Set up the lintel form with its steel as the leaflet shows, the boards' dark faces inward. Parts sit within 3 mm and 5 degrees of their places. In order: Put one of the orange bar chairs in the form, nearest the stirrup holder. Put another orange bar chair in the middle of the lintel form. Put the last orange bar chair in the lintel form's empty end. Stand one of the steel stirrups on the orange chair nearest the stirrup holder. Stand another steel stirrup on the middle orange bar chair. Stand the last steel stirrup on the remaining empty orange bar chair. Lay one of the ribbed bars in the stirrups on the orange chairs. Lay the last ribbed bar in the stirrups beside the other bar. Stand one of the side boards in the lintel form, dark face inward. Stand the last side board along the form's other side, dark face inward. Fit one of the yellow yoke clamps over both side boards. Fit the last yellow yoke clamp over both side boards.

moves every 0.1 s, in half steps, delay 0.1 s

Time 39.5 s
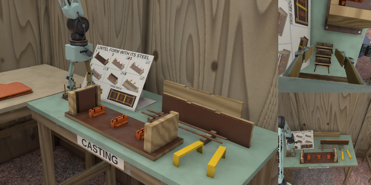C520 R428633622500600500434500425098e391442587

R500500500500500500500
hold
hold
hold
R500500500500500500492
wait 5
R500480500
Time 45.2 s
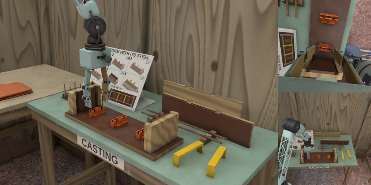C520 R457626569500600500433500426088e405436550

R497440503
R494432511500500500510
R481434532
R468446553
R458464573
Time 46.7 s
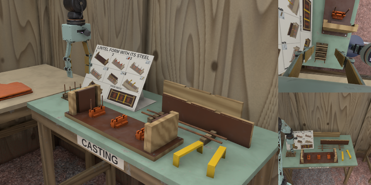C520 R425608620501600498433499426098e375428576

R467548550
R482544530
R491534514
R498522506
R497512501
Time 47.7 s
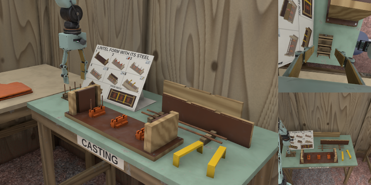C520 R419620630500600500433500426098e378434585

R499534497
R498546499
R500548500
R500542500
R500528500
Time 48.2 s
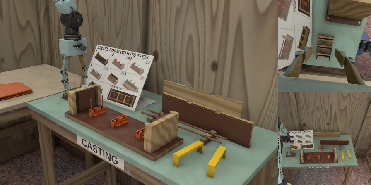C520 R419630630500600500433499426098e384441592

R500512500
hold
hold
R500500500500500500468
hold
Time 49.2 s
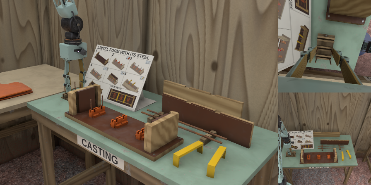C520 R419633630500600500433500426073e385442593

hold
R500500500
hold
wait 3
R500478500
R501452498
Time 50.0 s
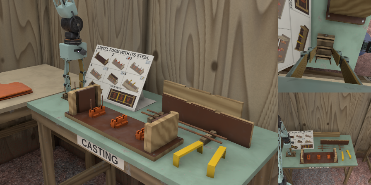C520 R419633630500600500433500426072e384441592

R504426495
R511412487
R525406468
R539412452
R550430436
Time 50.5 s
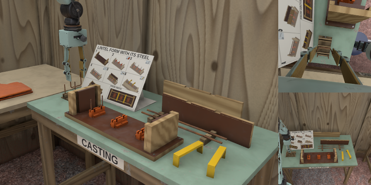C520 R422610625500600501433501425072e375428575

R558446424
R564460418
R566470414
R566478412
R569486411
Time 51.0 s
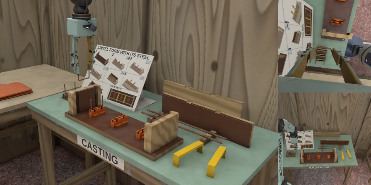C520 R439598604499600502433500425072e377423557

R569492411
R569496409
R569500409
R569504409
R569508411
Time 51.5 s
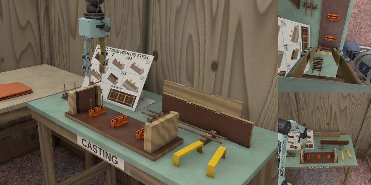C520 R458596579499600502433500425072e386424546

R567512410
R567518410
R569526411
R565542416
R558556424
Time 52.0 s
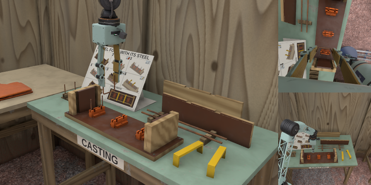C520 R476600555498600501433500425072e401431536

R544566443
R529568461
R515558480
R505540491
R499524497
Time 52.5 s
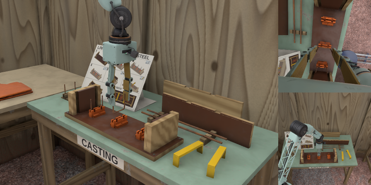C520 R485616544499600500433499426072e414439533

R500514500
hold
hold
hold
R498506499
R498514499
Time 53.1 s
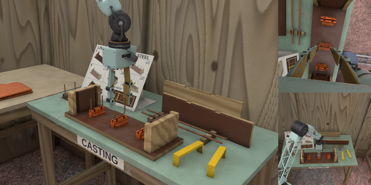C520 R485619544500600500433500426072e415440533

R500518500
R500520500
R500522500
R500522500
R500518500
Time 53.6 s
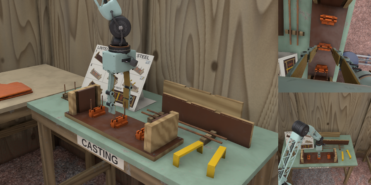C520 R485624544500600500433500426072e419443534

R500514500
hold
R498502499
hold
hold
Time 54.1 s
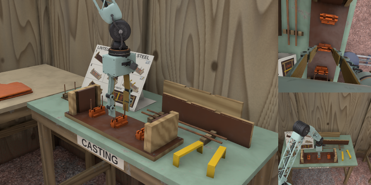C520 R485627544500600500433500426073e420444534

R500502500
R500502500502500501515
hold
hold
hold
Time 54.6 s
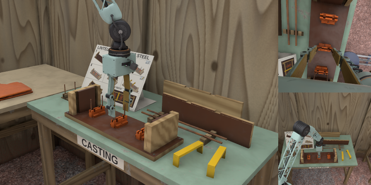C520 R485627544500600500433500426079e420444534

hold
hold
hold
hold
hold
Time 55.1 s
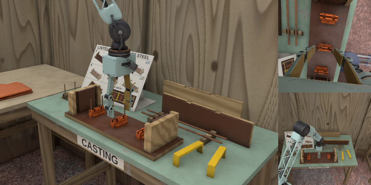C520 R485627544500600500433500425088e420444534

hold
hold
R500478500
R499454502
R494434506
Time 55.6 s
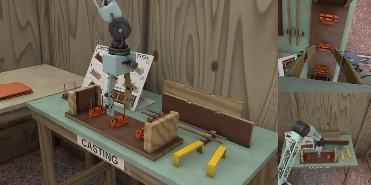C520 R485622544500600500433500425088e417441533

R489430515500500500510
R471434539
R451446562
R439462577
R433474584
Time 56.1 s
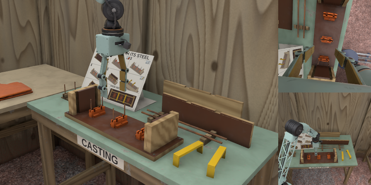C520 R475606557501600500433501426098e400431538

R432486587
R431492589
R431496589
R430500587
R429502589
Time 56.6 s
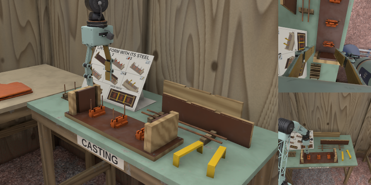C520 R456603580502600499433500426098e388426551

R431504589
R429506589
R429508589
R429510589
R431512589
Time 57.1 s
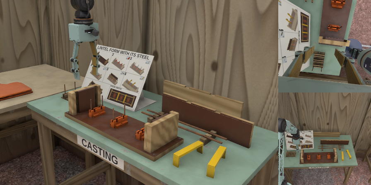C520 R436604605502600499433500426098e378425563

R432516587
R432518587
R432524587
R433530585
R440538575503498503500
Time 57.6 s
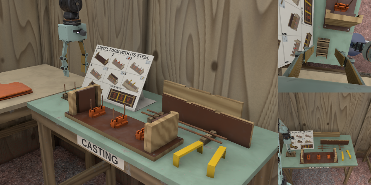C520 R417610628502600499433500426098e371428579

R450542564
R468540542503500503500
R483536522
R493526508
R497516503
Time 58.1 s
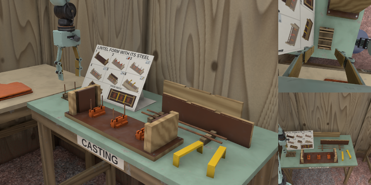C520 R409619638501600499434499425098e372434590

hold
hold
hold
R501516498
R501534498
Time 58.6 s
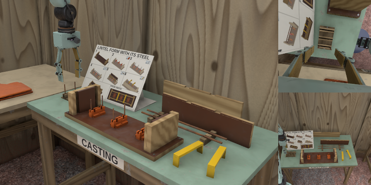C520 R409621638500600500434500425098e373435591

R500546500
R500548500502500501500
R500542500
R500528500
R498512499
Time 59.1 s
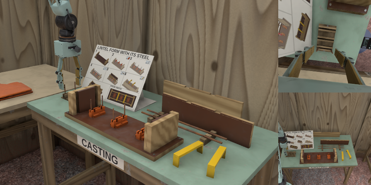C520 R409632638499600500434500425098e378441597

R500504500
hold
R500500500500500500468
hold
hold
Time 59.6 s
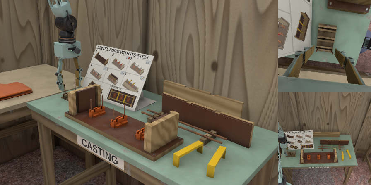C520 R409633638500600500434500425091e379442598

hold
hold
hold
hold
R500500500500500500492
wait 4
R500480500
R500454500
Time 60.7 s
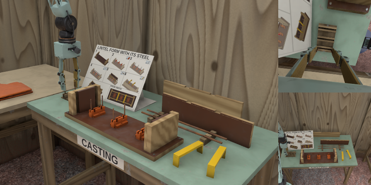C520 R409633638500600500434500425072e379442598

R504428495
R510414489
R524408472
R539414456
R553430441
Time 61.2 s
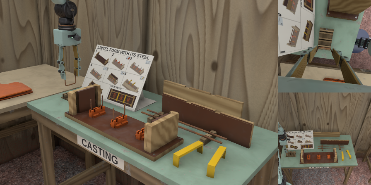C520 R413611634500600501434501425072e370428579

R560446431
R564460424
R567470421
R570478420
R571486418
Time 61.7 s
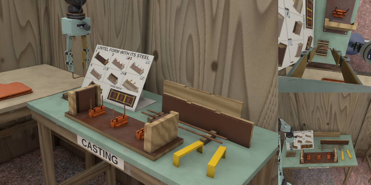C520 R428599616499600502434501425072e372423565

R573494416
R573496416
R571500416
R571504416
R573506416
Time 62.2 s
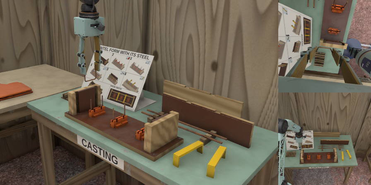C520 R450596591498600502434501425072e383424551

R573508416
R571508416
R571512416
R571512416
R571514416
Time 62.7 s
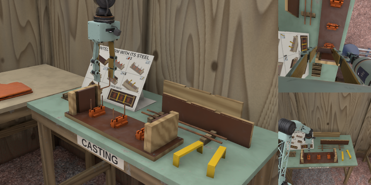C520 R470598569498600502434500425072e395428541

R573514416
R573516416
R571518418
R571520418
R571522418
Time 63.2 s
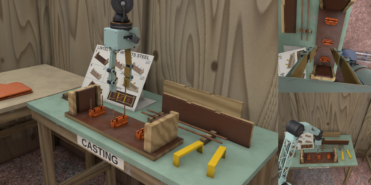C520 R487601548498600502434500425072e406434533

R571526418
R570532420
R567538423
R557544434
R544548449
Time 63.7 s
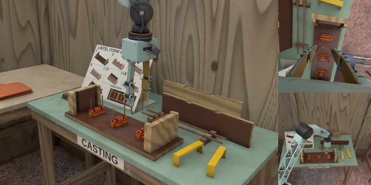C520 R508610525498600502434500425072e424446520

R526542471
R511532487
R501522496
R500514500
hold
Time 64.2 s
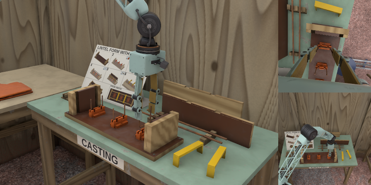C520 R513618519500600500434500425072e429451518

hold
hold
R503508499
R503514499
R500518500500502500500
R498518499
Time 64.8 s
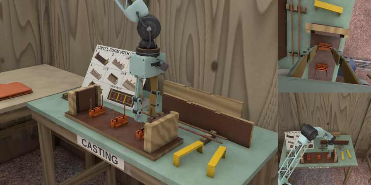C520 R513620519500600500434500425072e430452518

R500522500500500500500
R500524500
R500520500
R500514500
hold
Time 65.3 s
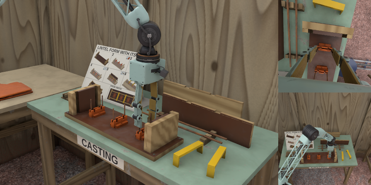C520 R513626519499600500433500426072e433455518

R500502500
hold
hold
R500502500500500500515
hold
hold
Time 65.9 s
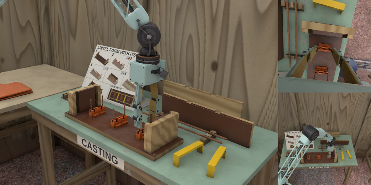C520 R513627519499600500433500426084e433455518

hold
hold
hold
hold
hold
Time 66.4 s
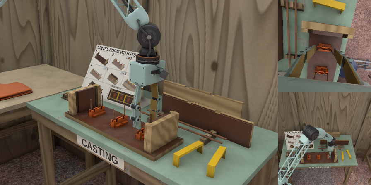C520 R513627519499600500433500426088e433455518

R500482500
R500462500
R501442503
R508436507500500500460
R523446520499500502460
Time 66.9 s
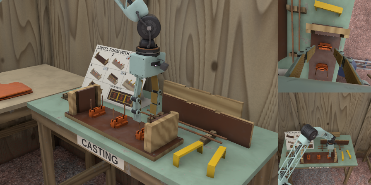C520 R513616520500600500433500426088e428450519

R541462534499500502460
R561488551499500502460
R570506563500500500465
R577522567
R574532564
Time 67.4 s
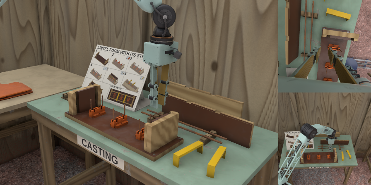C520 R529612534498600499433499426030e436458527

R570548558
R559562551
R545570537
R528568524
R515554513502498494500
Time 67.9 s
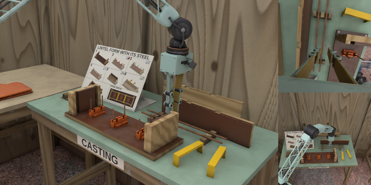C520 R543627545498600499433498426030e449475534

R504538506
R499522502
R502512501
R500506500
hold
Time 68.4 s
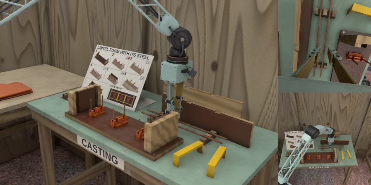C520 R544634546500600500434500425030e451478535

hold
hold
R499518502
R496536505
R496542505
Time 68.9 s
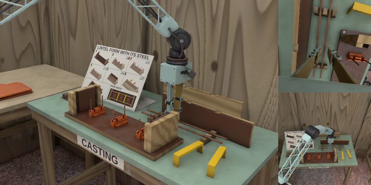C520 R544638547500600500434500425030e452480535

R497532501
R500518500
hold
R498498499
R500498500500500500470
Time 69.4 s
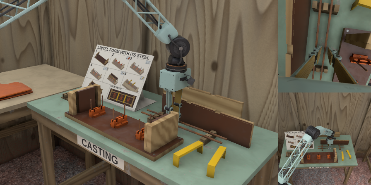C520 R543642547500600500434500425030e453482535

R500500500
hold
hold
hold
hold
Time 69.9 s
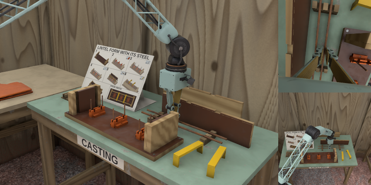C520 R543642547500600500434500425009e453482535

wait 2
R500480500
R500456500
R500426500
R498410499
R489402501
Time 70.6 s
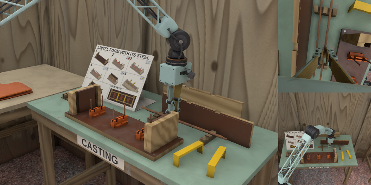C520 R543631547500600500434500425009e448474534

R478404503
R452422506
R428444508
R410468511
R400484512
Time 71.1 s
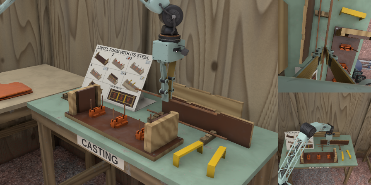C520 R533611548501600500434501425009e436459534

R395492512
R393492514
R393492512
R395494512
R401504512
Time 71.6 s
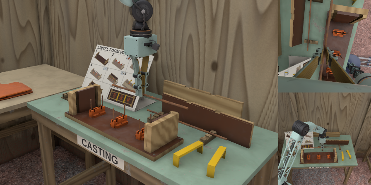C520 R502608551502600500434501425009e415440536

R410518511
R430546507
R454568506
R478578503
R491570501
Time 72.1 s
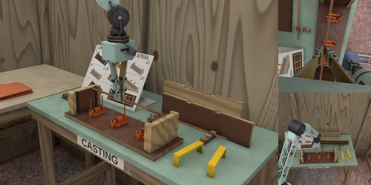C520 R483617553501600500434501425009e412439538

R498552499
R500534500
R500516500
R500508500
hold
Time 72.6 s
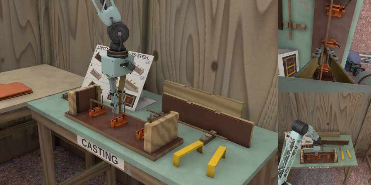C520 R482631553500600500434500425009e421446540

hold
hold
R500506500
R500512500499500497500
R500518500
R500516500
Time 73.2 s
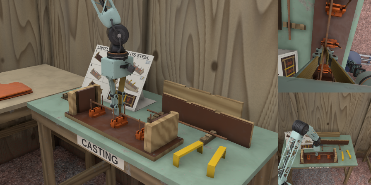C520 R482633553500600500434500425009e423448541

R500516500
R500514500
R500508500
hold
hold
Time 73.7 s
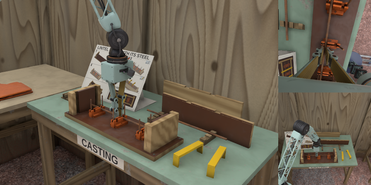C520 R482637553500600500434500425009e425449541

R500502500500500500513
hold
hold
hold
hold
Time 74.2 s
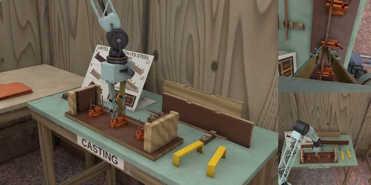C520 R482637553501600500434500425022e425449541

hold
R500480500
R500458500500500500508
R504432499
R515420500
R534416500
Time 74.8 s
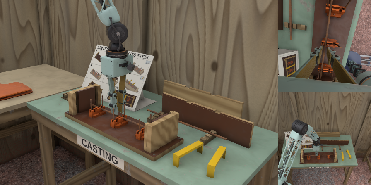C520 R483626553501600500434501425030e416442539

R554422501
R578442500
R592464500
R602490501
R604506502
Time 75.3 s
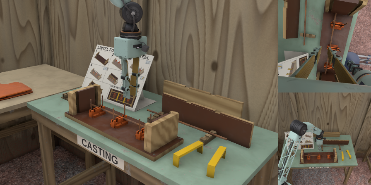C520 R502610554500600500434500425030e420445538

R605520500
R603526500
R602530501
R601536501
R596546502
